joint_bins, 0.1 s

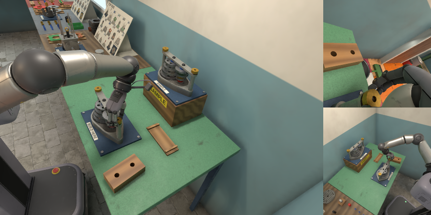R joints 125 15 44 83 130 103 -3, 462 -116 138, 0 0 -100, -68 -74 0, 22, tips 12 22 104, 20 56 105, 6 57 105, -8 35 48. Torso joints 662. Base. Camera 424 -593 636, 29 69 -67, 95 -30 10

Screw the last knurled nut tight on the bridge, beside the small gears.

126 132 125 121 145 126 155 23 128 128 128 128 128 128 128 128 128 128 128 128 128 128 128 128
